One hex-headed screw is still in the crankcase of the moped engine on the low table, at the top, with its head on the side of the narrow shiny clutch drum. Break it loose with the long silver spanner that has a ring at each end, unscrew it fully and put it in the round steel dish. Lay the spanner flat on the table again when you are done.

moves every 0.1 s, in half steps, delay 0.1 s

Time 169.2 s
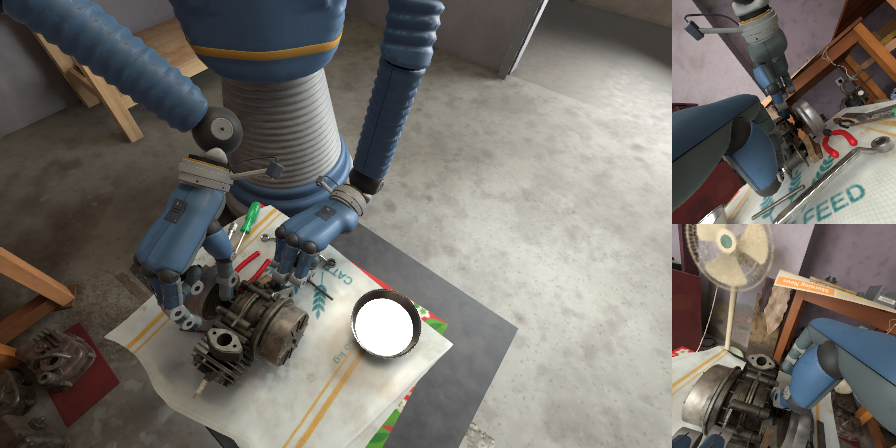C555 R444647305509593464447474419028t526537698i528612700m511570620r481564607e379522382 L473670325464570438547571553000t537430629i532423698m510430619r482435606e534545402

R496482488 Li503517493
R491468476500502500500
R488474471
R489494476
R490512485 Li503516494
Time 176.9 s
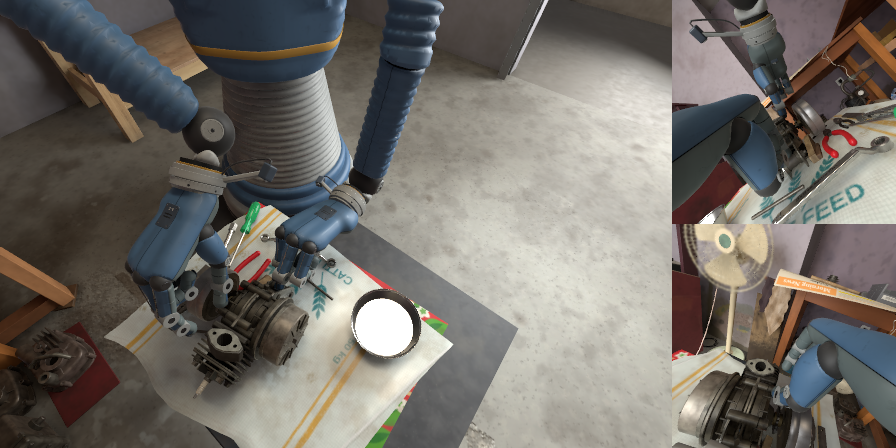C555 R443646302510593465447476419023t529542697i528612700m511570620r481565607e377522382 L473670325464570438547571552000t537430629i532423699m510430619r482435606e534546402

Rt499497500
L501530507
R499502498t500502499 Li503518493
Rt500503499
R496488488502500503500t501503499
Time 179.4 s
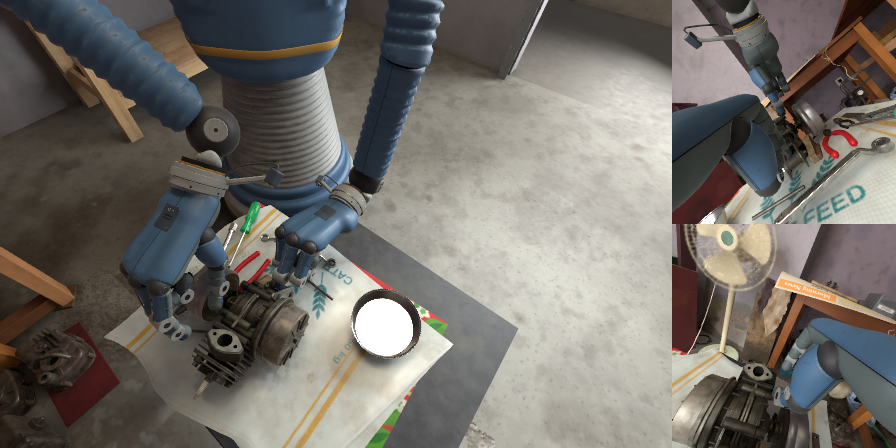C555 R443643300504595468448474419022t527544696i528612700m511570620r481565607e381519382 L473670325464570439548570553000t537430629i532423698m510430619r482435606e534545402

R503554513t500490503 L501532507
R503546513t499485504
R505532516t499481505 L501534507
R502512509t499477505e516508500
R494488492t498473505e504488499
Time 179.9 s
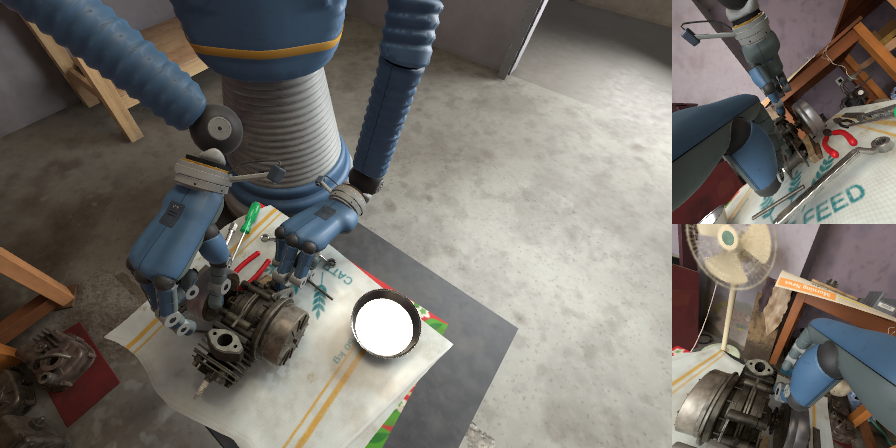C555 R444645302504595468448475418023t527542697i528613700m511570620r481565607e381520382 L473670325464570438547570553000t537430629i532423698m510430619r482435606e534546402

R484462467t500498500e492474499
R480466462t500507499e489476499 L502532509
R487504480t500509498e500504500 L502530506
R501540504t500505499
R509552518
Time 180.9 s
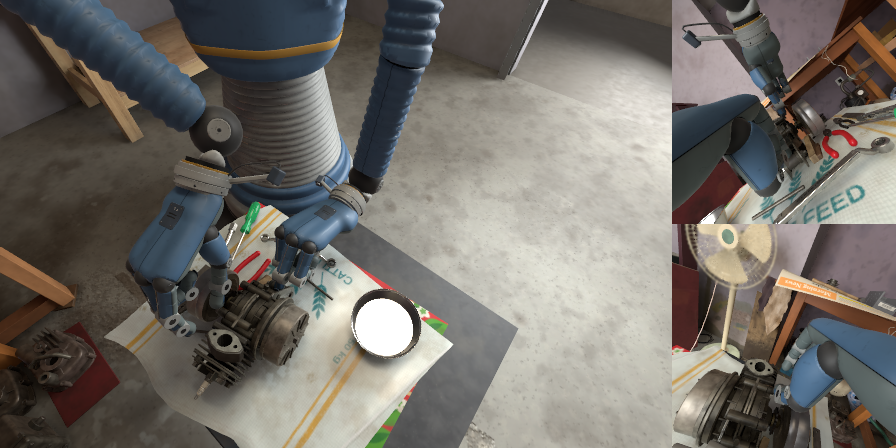C555 R443645301504595468448475419017t527548695i528612700m511570620r481565607e381521382 L473670325464570439548570553000t537430629i532423698m510430619r482435606e534545402

R502508506t499481504
R494484489t498478504
R489476476t498475504
R486484473t498477503 L501532507
R488504479t500502500 L501530507
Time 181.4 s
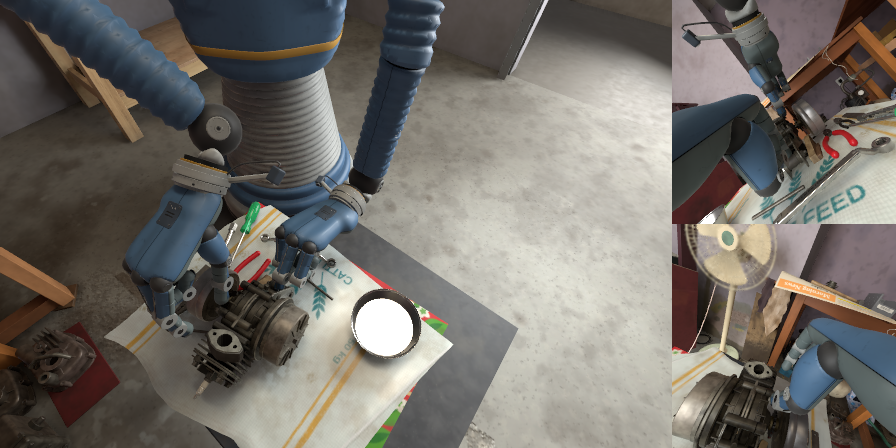C555 R443642300503594467448474419037t526528699i528612700m511570620r481565607e381519382 L473670325464570438547570553000t537430629i532423698m510430619r482435606e534545402

R500538503t500510499
R509552518t500510498
R512550521t500506499 L502530509
R503542513t500504499
R501528507t500504500
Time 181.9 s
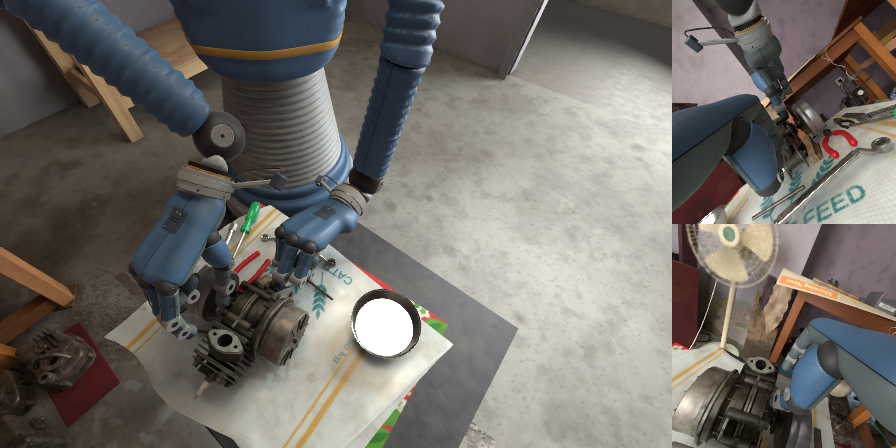C555 R443648301503595468448474419030t526535698i528612700m511570620r481565607e383522382 L473670325464570439548570553000t537430629i532423698m510430619r482435606e534545402

R503506510e506506501
R507488515500500500500e502492499
R502468506e495480497 L501530507
R493450485t500499500
R482452468
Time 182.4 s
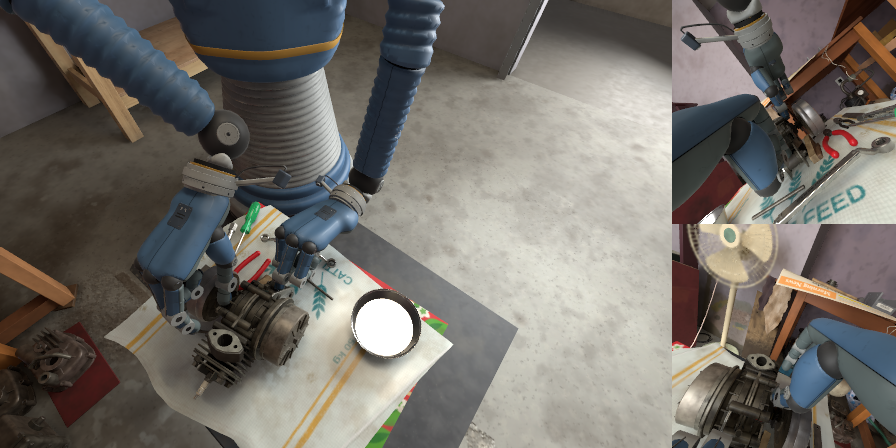C555 R444646303502594467448473419027t526539698i528612700m511570620r481565607e383523382 L473670325464570439548570553000t537430629i532423698m510430619r482435606e534545402

R479472463
R486508478t500499500
R502540503
R509554518
R509558521
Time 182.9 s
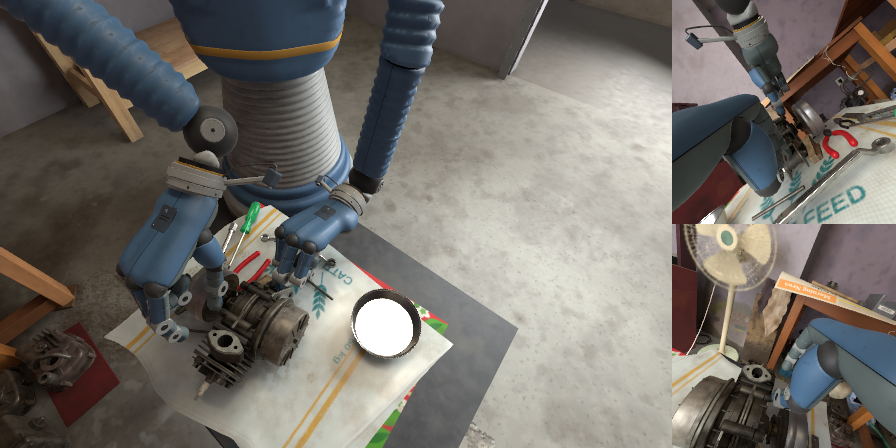C555 R442643299503595468448474418028t526537698i528613700m511570620r481565607e380519382 L473670325464570439547570553000t537430629i532423698m510430619r482435606e534545402

R505544516
R502530509
R503508510
R508488514 Li503517493
R504468505
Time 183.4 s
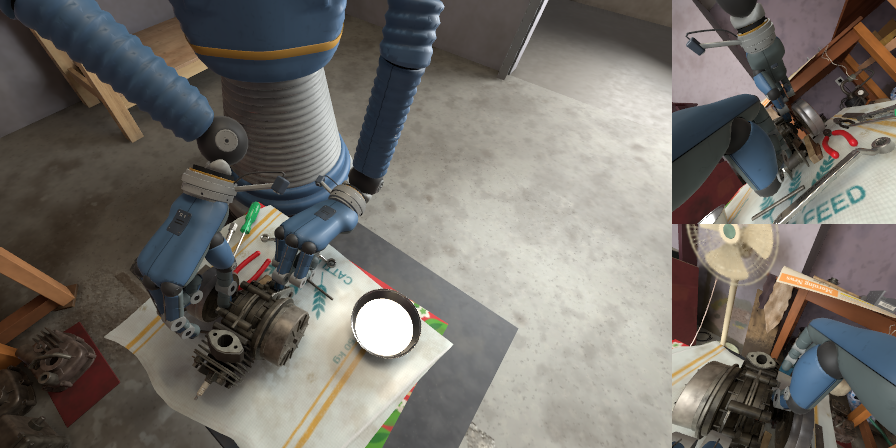C555 R443650302503594467448473419029t526536698i528613700m511570620r481565607e383524382 L473670325464570439547570553000t537430629i532423698m510430619r482435606e534545402

R493450485
R482452468
R479472463
R486508478e493508501
R500540503 Li503516493
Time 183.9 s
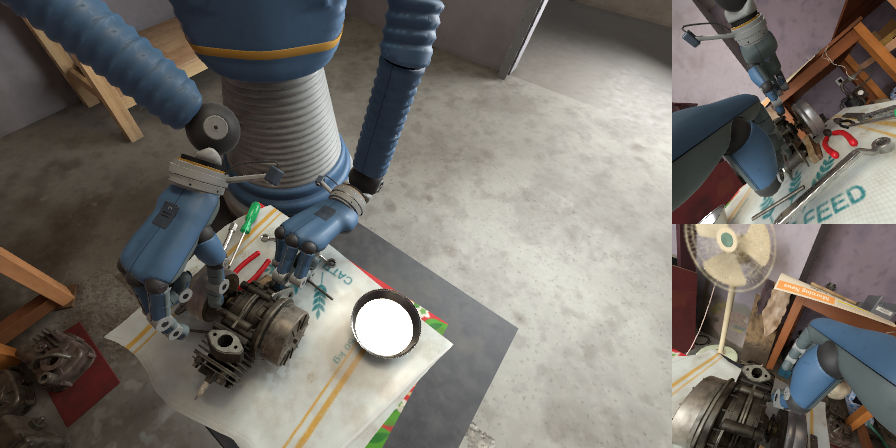C555 R442641298502595468448473419029t526536698i528613700m511570620r481565607e381518382 L473670325464570439548570553000t537430629i532423698m510430619r482435606e534545402

R510554520
R509556521
R507544515 Li504519492
R502530509
R503508510 L500530510
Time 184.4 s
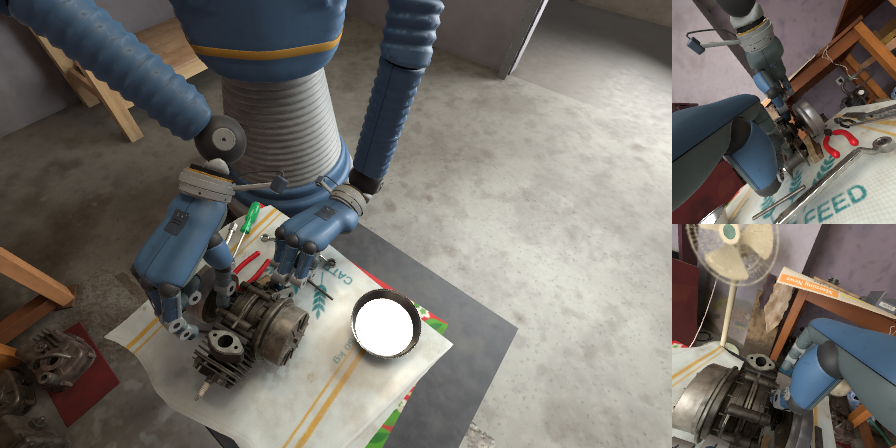C555 R443649301503595468448474419029t526536698i528613700m511570620r481565607e382524382 L474670325465570438547570553000t537430629i538423699m510430619r482435606e534545402

R507488515
R507480515 Li495518492
Li494517492
R501496504 L497532515
Li496515493
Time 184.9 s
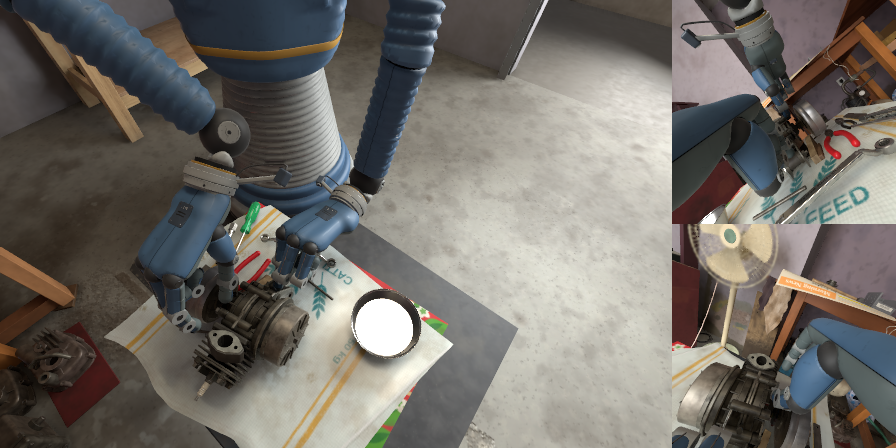C555 R444647304503594467448473419029t526536698i528613700m511570620r481565607e383522382 L473669325464570439547571553000t537430629i534425698m510430619r482435606e534545402

hold
Li503516493
L502530506
hold
hold
R502504499 L503530508
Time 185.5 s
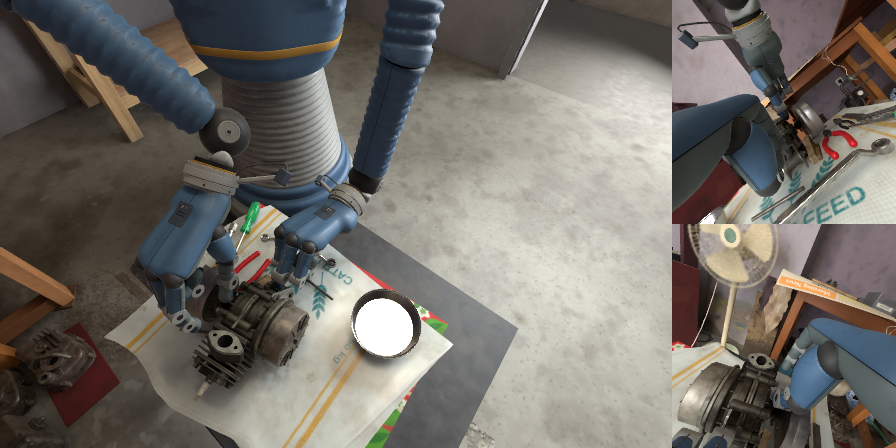C555 R444647303503594467448473419029t526536698i528613700m511570620r481565607e383522382 L473670325464570439548570553000t537430629i532425698m510430619r482435606e534545402

Li502515494
Li503516493
Li502515494
hold
hold
R495498497510504500500
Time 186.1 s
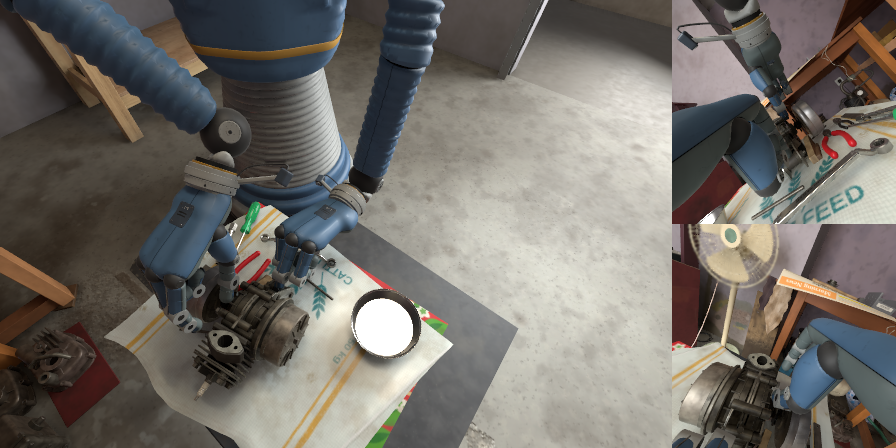C555 R445647303502594467448473419029t526536698i528613700m511570620r481565607e383522382 L473670326464571439548570553000t537430629i532424698m510430619r482435606e534545402

R492494493520510500500 Li502515494
R491488489530514499500
R492486486532516498500
R486478473527512499500
R483474462522510498500
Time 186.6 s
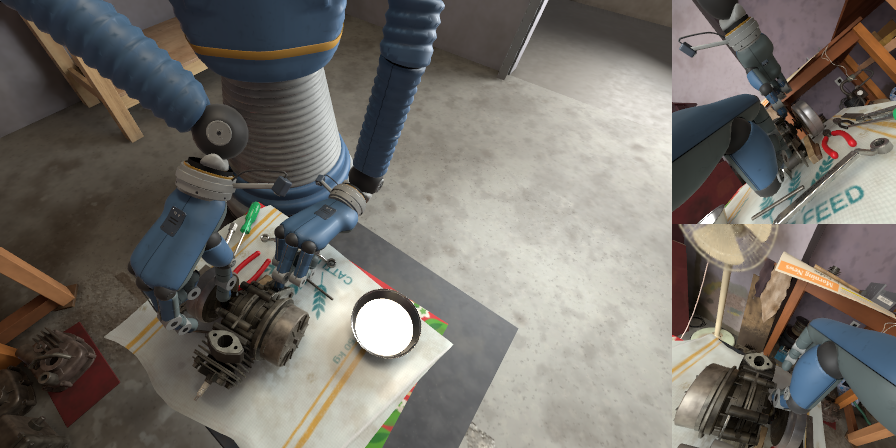C555 R443645303501598482442486420029t526536698i528613700m511570620r481565607e383520382 L473670326464571439548570553000t537430629i532424698m510430619r482435606e534545402

R483482462
R490500477 Li501514494
R496534495
R501562507498500501500
R503558510 L502528503i500512495
